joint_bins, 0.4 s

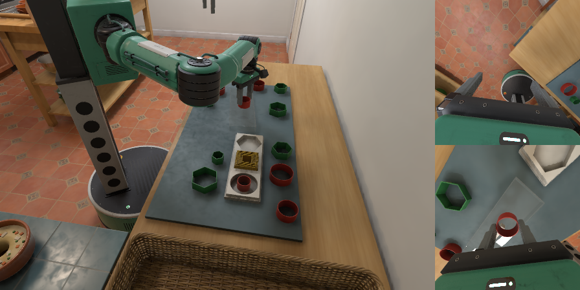R joints 95 71 -101 117 -92 84 -66, 492 -374 904, 0 -1 -100, -92 -38 0, 49. L joints 110 50 -96 95 104 -98 46, 602 293 1080, 0 0 -100, 0 -100 0, 110. Torso joints 584. Base. Camera 42 -1161 1448, 29 69 -66, 92 -39 0

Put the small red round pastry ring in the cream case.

125 175 133 131 125 132 84 100 128 128 128 128 128 128 128 255 128 128 128 128
